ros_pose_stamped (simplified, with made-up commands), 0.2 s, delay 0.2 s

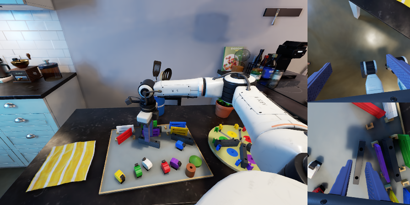R 482 -339 66, 0 -1 -100, 48 -88 1, 31. L 396 194 200, 0 0 -100, 0 -100 0, 128. Base. Head -42 31. Camera 137 -60 527, 64 -57 -51, -67 -74 0
right_pose: {position: {x: 0.4819, y: -0.3393, z: 0.0662}, orientation: {x: 0.969, y: 0.247, z: 0.000, w: 0.003}}
right_gripper: {position: 0.0307}
left_pose: {position: {x: 0.3958, y: 0.1942, z: 0.2003}, orientation: {x: 1.000, y: 0.000, z: 0.000, w: 0.001}}
left_gripper: {position: 0.1280}
base: {forward: 0.0000, left: 0.0000, turn_left: 0.000}
head: {pan: -0.734, tilt: 0.540}

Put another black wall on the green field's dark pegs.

right_pose: {position: {x: 0.4820, y: -0.3391, z: 0.0364}, orientation: {x: 0.969, y: 0.247, z: 0.000, w: 0.002}}
left_pose: {position: {x: 0.3959, y: 0.1941, z: 0.2002}, orientation: {x: 1.000, y: 0.000, z: 0.000, w: 0.000}}
